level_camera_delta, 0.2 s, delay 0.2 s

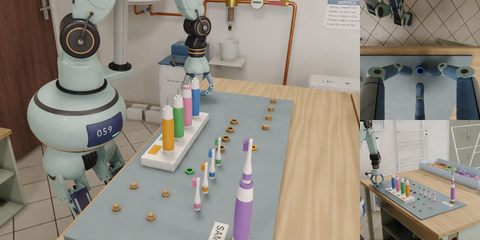R 59 455 1167, 0 100 0, 76 0 65, 35, tips 0 -25 133, 22 13 132, -22 13 132. Base. Camera 486, 0 43 90, 100 0 0

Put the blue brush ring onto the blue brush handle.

R500519500500500500491t500505500i496498501m504498501
